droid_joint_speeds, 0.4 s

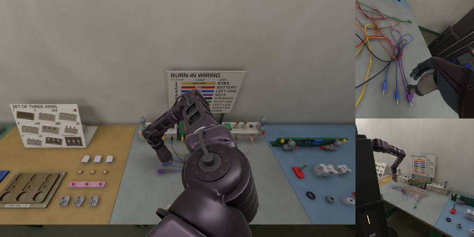R joints 62 59 -110 84 -82 69 40, 317 -344 112, 11 -11 -99, -94 30 -14, 19, tips 13 23 105, 20 55 106, 6 55 106, -8 34 56, -18 33 50. Torso joints 832. Base. Head -60 46. Camera 91 -73 794, 35 -60 -72, -87 -50 0

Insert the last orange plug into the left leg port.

[-0.20, 0.24, 0.18, -0.10, 0.52, -0.28, 0.50, 0.76, 0.000, 0.000, 0.000, 0.000, 0.000, 0.000, 0.000, 0.000, 0.000, 0.000, 0.000, 0.000, 0.000, 0.000, 0.000, 0.000, 0.000, 0.000, 0.000, 0.00, 0.00]
